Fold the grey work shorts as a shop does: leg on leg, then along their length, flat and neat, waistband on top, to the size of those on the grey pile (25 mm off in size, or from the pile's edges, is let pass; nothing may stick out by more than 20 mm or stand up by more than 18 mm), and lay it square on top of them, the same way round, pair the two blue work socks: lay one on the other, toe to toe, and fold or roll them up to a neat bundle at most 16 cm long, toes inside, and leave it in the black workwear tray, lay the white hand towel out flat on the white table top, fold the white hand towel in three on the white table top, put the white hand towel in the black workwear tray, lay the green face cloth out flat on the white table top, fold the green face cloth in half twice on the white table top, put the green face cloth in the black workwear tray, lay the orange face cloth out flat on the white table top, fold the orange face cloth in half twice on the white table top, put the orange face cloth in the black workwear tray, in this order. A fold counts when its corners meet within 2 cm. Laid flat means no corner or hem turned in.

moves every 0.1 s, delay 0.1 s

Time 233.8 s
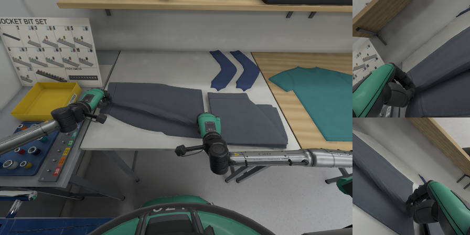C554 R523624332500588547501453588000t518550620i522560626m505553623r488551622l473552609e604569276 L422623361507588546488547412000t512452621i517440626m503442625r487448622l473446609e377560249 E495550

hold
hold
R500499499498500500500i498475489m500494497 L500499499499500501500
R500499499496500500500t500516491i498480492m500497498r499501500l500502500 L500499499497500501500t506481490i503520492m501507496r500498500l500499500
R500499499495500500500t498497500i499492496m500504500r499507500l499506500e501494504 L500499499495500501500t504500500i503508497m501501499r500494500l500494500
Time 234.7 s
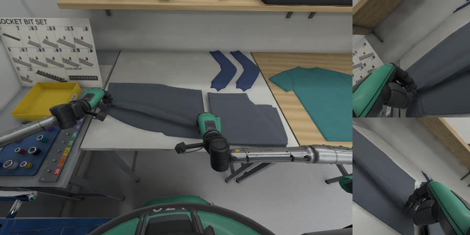C554 R523624331500592539501461592004t516539623i521559625m504558625r488559622l472559609e605567277 L422624361505592540487540409005t515462623i521442625m504441625r487441622l472439609e377557251 E495550

R500499499496500500500t500497500i500502500m500501500r500502500l500504500 L500499499496500501500t500503500i500497500m500498500r500498500l500497500
R500499499496500500500t501496500i500507501m500505500r500507500l500508500 L500499499496500501500t500506500i500492500m500493500r500492500l500492500
R500499499495500500500t500499500i500503501m500502500r500503500l500504500 L500499499495501501500t500501500i500497500m500497500r500497500l500497500
R500499499495500500500t500493500i500508500m500508500r500508500l500508500 L500499499495501501500t500506500i500493500m500493500r500492500l500493500
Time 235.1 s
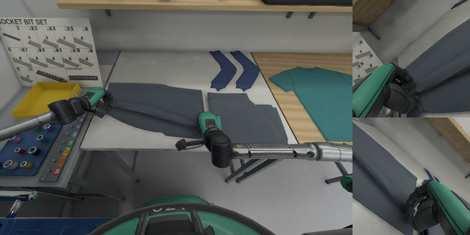C554 R523624330500594533500467594022t515528624i521564625m504565625r487565622l472567609e606566277 L422624360505594533487534407022t515472624i521435625m504435625r487435622l472432609e377554253 E495550

R500499499496500500500t500492500i500508500m500508500r500508500l500508500 L500499499496500501500t500507500i500493500m500493500r500493500l500493500
R500499499497500500500 Lr500493500
L500499499499500500500
Rt500499500 L500499500
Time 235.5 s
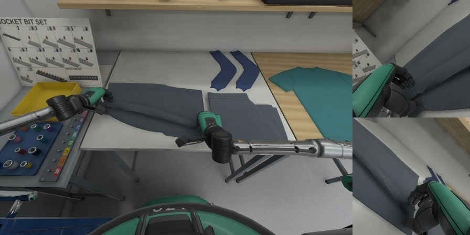C554 R523624329500596527500473596038t515520624i521573626m504573625r487574622l472576609e606565277 L422623359504596528486528405037t515479624i521427625m504427625r487426622l472424609e376552254 E495550

hold
R499499500t500499500i500501500m500501500r500501500l500501500 L501499500499500500500t500502500i500499500m500498500r500499500l500499500
R498494503497500500500 L503494502496500500500
R497489506493500500500t500498500i500502500m500502500r500502500l500502500 L505489505493501501500t500502500i500498500m500498500r500498500l500497500
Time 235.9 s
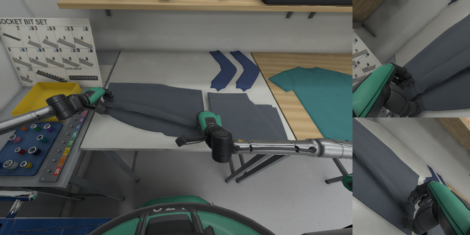C554 R523624329500596527500473596041t515519624i521574626m504575625r487575622l472577609e606565277 L422623359504596527486527405040t515481624i521426625m504426625r487425622l472423609e376552255 E495550

R496486507491500500500m500502500r500502500 L505486506491502501500l500498500e502485515
R495487507491501500500 L507487505490503501500
R491491511491502500500 L510491505491503502500
R486496515492504500500 L514497505491502502500
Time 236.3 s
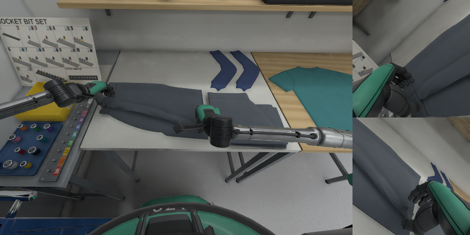C554 R521618332500599515501485599044t515517624i521576626m504577625r487577622l472579609e604562281 L424618361503599515483515403044t515483624i521424625m504424625r487423622l472421609e377547260 E495550

R483499516492504501500 L515499506492502502500
R483500516492504501500e479502519 L515500506492502502500
R484499516492505501500 L515500506492502502500
R484499516492505500500 L515500506492502502500
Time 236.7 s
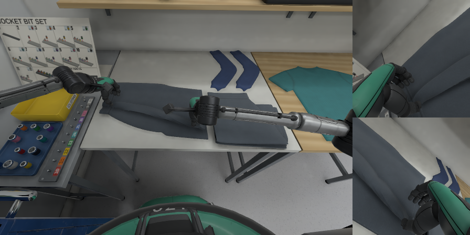C554 R514618338499600503506497600044t515517624i521576626m504577625r487577622l472579609e596564289 L430617363500600502479502402044t515483624i521424625m504424625r487423622l472421609e382546268 E495550

R483499516492504500500 L515500506492503502500
R484500516492504501500 L515500505492503502500
R484500516492505501500 L515499506492502501500
R485500515493505501500 L514500505493502501500
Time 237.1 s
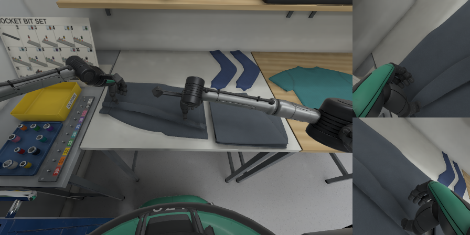C554 R507618344498599490513510599044t515517624i521576626m504577625r487577622l472579609e586565295 L437617365497599490476490404044t515483624i521424625m504424625r487423622l472421609e388546276 E495550

R490504509495503501500 L510505503495501502500
R495509503497501501500 L505509500497500501500
R498512500498500500500 L503511499498500501500
R499511498 L503510497498500501500
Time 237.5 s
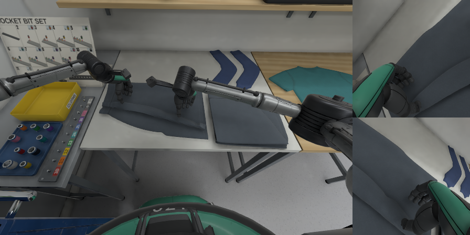C554 R503620348496598481518519597044t515517624i521576626m504577625r487577622l472579609e579566298 L441619366496598482474481405044t515483624i521424625m504424625r487423622l472421609e393547281 E495550

R498506491499500500500 L501506491e498499498
R498502484 L497502484e490495491
R498500480 L496499480
R497500479 L496500479
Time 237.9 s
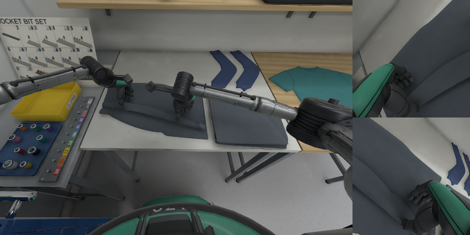C554 R502623345496598479518521596044t515517624i521576626m504577625r487577622l472579609e579568297 L441623362495598480475479406044t515483624i521424625m504424625r487423622l472421609e392547280 E495550

R497500479 L496501480
R498500480e504501498 L497500480
R498500480e504500499 L497499480
R498499480 L497500480
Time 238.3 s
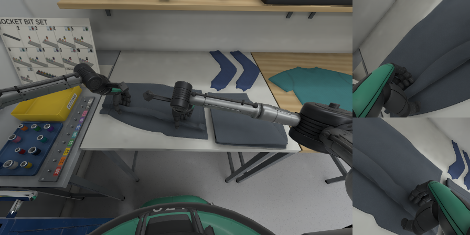C554 R501623336496598480518520596045t515517624i521576626m504577625r487577622l472579609e580569296 L440623354495598480475480405044t515483624i521424625m504424625r487423622l472421609e387547275 E495550

R497500480 L496500480
R497500480 L496499480
R497500480 L496500480
R498500480 L497500480
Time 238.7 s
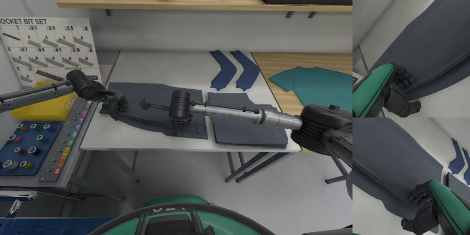C554 R499623327496598480518520596045t515517624i521576626m504577625r487577622l472579609e581570295 L438623345495598480475480405044t515483624i521424625m504424625r487423622l472421609e382546269 E495550

R498500480 L497500481
R498500480 L496500481
R497500480 L496500480
R497499480500499500500 L497499480
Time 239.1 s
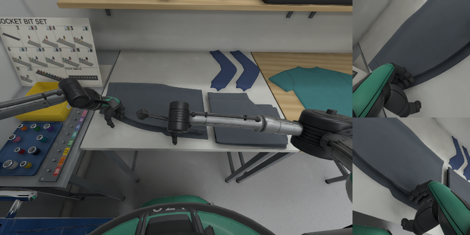C554 R498623319496598480518520596044t515517624i521576626m504577625r487577622l472579609e581572293 L436623336495598480475479405044t515483624i521424625m504424625r487423622l472421609e378545262 E495550

R498493484502500500500 L497494483501500499500
R500487489504500500500e499497503 L497488487503500499500
R500485491504500499500e498495504 L497485488504500499500
R500486492504500499500 L498486489504500499500
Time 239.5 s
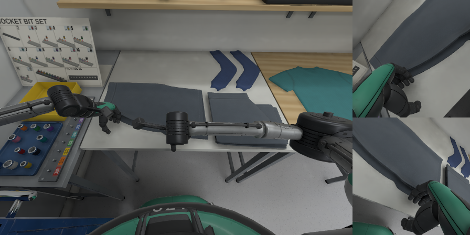C554 R498620312496598483518517597044t515517624i521576626m504577625r487577622l472579609e581573293 L435620329495598483475482405044t515483624i521424625m504424625r487423622l472421609e374543255 E495550

R499491494 L499491493503500499500
hold
hold
hold
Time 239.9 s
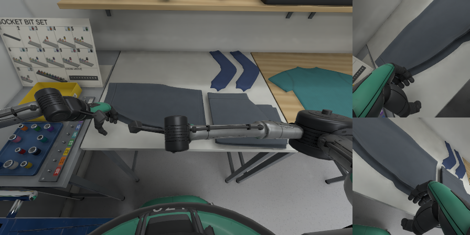C554 R497617310497599487518514597044t515517624i521576626m504577625r487577622l472579609e580573294 L434617326497599487474487404044t515483624i521424625m504424625r487423622l472421609e373542250 E495550

hold
R515495506501497500500 L491496509501501500500
R530491511502494500500 L483492519502502499500
R536490514503493500500 L482490523502502499500
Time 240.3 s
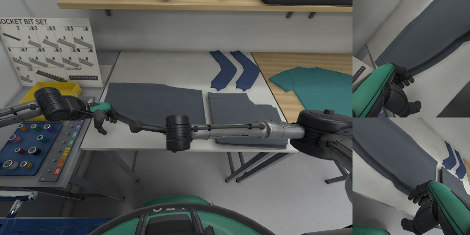C554 R500616311498599487516513598045t515517624i521576626m504577625r487577622l472579609e583571293 L433616328496599487474487404044t515483624i521424625m504424625r487423622l472421609e373541250 E495550

R536490514503494500500 L482490523502501499500
R536490514502494500500 L481489523503501499500
R535490513502493500500e536473480 L481490522503502499500
R535489513503493500500 L481490522502502499500e501495506
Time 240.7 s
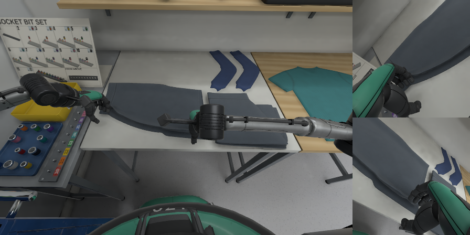C554 R516612317499600491506509599045t515517624i521576626m504577625r487577622l472579609e600562285 L425612338498600491471491405044t515483624i521424625m504424625r487423622l472421609e373540251 E495550

R535489514503494500500 L481490523502502499500
R535490514502494500500 L481490523503501500500
R535491514502494500500 L482491522503501500500
R535490514503493500500 L481490523503502499500
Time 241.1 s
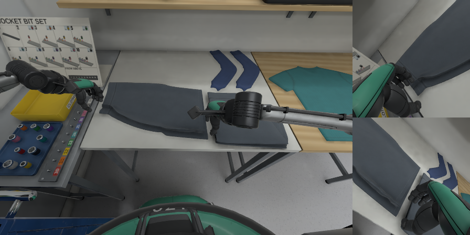C554 R531607323500600494496506600045t515517624i521576626m504577625r487577622l472579609e614550274 L416607348499600494469494405044t515483624i521424625m504424625r487423622l472421609e373539253 E495550

R535489514503493500500 L481490523503502499500
R535489514503494500500 L481490522
R533491513502494500500 L482491521502501500500
R521494508 L489495513502501500500
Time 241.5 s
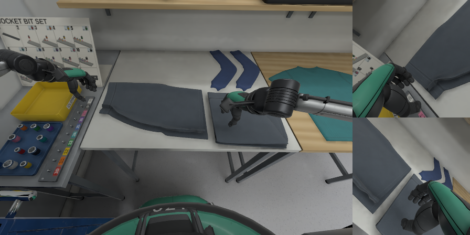C554 R546603329500600499486501599045t515517624i521576626m504577625r487577622l472579609e622540261 L408603358500600498466498406044t515483624i521424625m504424625r487423622l472421609e375539258 E495550

R507498502501499500500
hold
hold
R500500500
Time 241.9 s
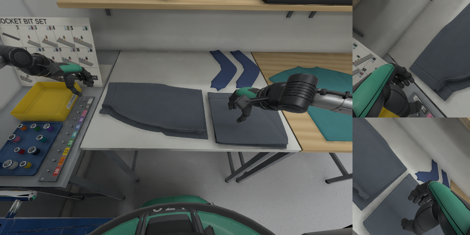C554 R552601331500600500483500598045t515517624i521576626m504577625r487577622l472579609e624537256 L405602361500600499465499406044t515483624i521424625m504424625r487423622l472421609e376539259 E495550

hold
R495503500499501500500 L503502500499499500500
R486507501497503500500 L506507501497497500500
R480511501495504499500 L509511502496495501500
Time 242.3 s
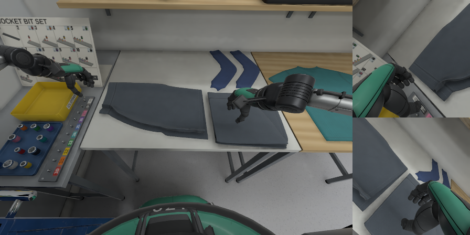C554 R550602331500600499484501599045t515517624i521576626m504577625r487577622l472579609e623537257 L406603362500600498467498406044t515483624i521424625m504424625r487423622l472421609e376539260 E495550

R478512502495504499500 L510512502496494501500
R478512502496504500500 L511511502496494501500
R478511501496504500500e486515524 L510511501496494502500
R478511501495504499500e485513525 L511511500496494502500
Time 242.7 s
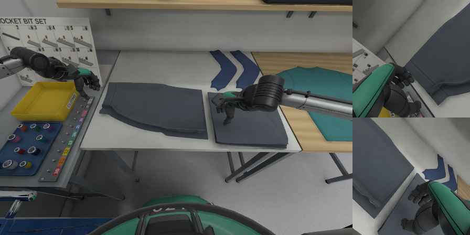C554 R541608331500600492490508599045t515517624i521576626m504577625r487577622l472579609e619545268 L411608362499600492475492404044t515483624i521424625m504424625r487423622l472421609e378540263 E495550

R478511501495503499500 L510511501496494501500
R478512501496503500500 L510512501495495501500
R478512501496504500500 L510511502495495501500
R479512501495504500500 L510511501496494501500
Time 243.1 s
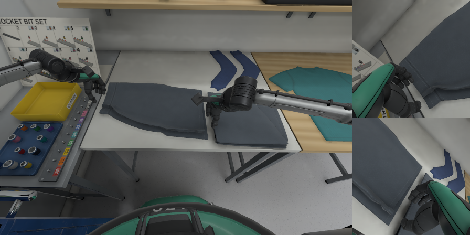C554 R531613332500599485495515599045t515517624i521576626m504577625r487577622l472579609e611552278 L415613362498599484483484403044t515483624i521424625m504424625r487423622l472421609e381542268 E495550

R479512501495504500500 L510511501496494501500e508500512
R482512500497503499500 L509512500497496501500
R488513498 L505511500
R492513496 L502512498
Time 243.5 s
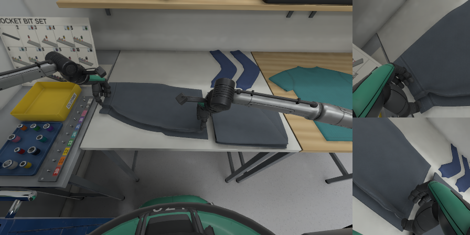C554 R523618332500598479500521598045t515517624i521576626m504577625r487577622l472579609e603558285 L419618362498598479491479403044t515483624i521424625m504424625r487423622l472421609e384542273 E495550

R494514495 L501512498500500500500
R496511491 L501509493
R498505484 L501505484
R499501478 L500502476
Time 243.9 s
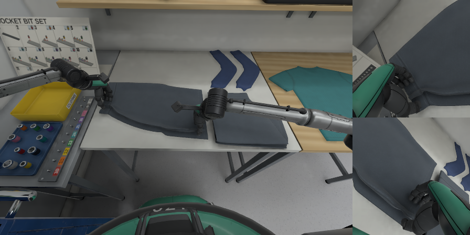C554 R520623328500598479500521598045t515517624i521576626m504577625r487577622l472579609e601561286 L420623360498598479491479403044t515483624i521424625m504424625r487423622l472421609e385544273 E495550

R500499476 L500500474
R500500476e506498494 L500499474
R500501477e505498495 L500500475
R500500477 L500501475
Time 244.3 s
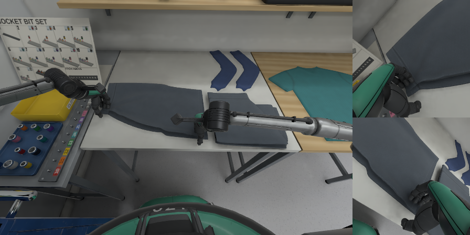C554 R520624319500598479500521598045t515517624i521576626m504577625r487577622l472579609e603562283 L419623349498598480491480403044t515483624i521423625m504423625r487423622l472421609e379544266 E495550

R500501476 L500502474
R503495482501499500500 L497496479501501500500
R509487492504498501500 L493487487504503499500
R514481499506497501500 L490481492506505499500
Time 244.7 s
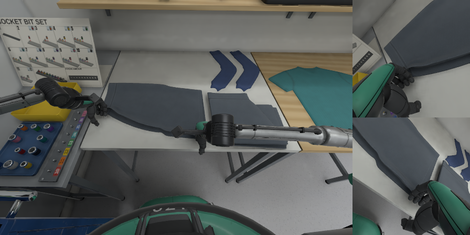C554 R521623310500598481500519598045t515517624i521576626m504577625r487577622l472579609e605562281 L418622340498598481490481402044t515483624i521423625m504423625r487423622l472421609e375542257 E495550

R515480501506497500500 L489480493506506499500
R516482504506497500500 L490482498505506499500
R517486509504497500500 L491486505504505499500
R519489512502497500500 L493489511502504499500
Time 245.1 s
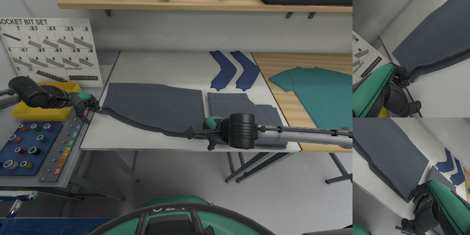C554 R528615312500600490495510599045t515517624i521576626m504577625r487577622l472579609e612555275 L414614339498600490481490402044t515483624i521423625m504423625r487423622l472421609e372539248 E495550

R519490513502497500500 L494490513502504499500
R519490513502497500500 L494490513502504499500
R519489513502498501500 L493489512502503499500
R519489513502498501500 L493489512502503499500
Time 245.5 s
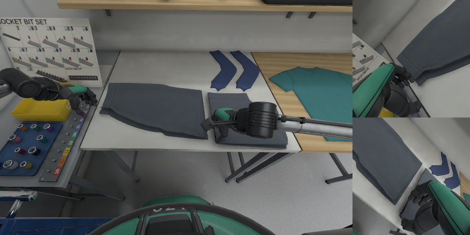C554 R536610317501600493490507599045t515517624i521576626m504577625r487577622l472579609e618548268 L411610344499600493475493403044t515483624i521423625m504423625r487423622l472421609e372538248 E495550

R519489513503497500500 L493490512502504500500
R520489513503497500500 L493490512503504500500
R520490513502498500500 L493489512503504499500
R519490513502498501500 L493489512502504499500
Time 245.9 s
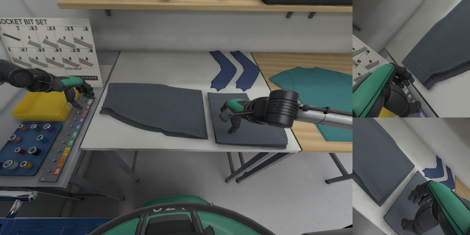C554 R545606323500600497486503599045t515517624i521576626m504577625r487577622l472579609e622541261 L408606349499600497470497405044t515483624i521423625m504423625r487423622l472421609e372538250 E495550

R519490513502497501500 L494489512502504499500
R515492510502498500500 L495492509
L497496504501501500500
R501498501
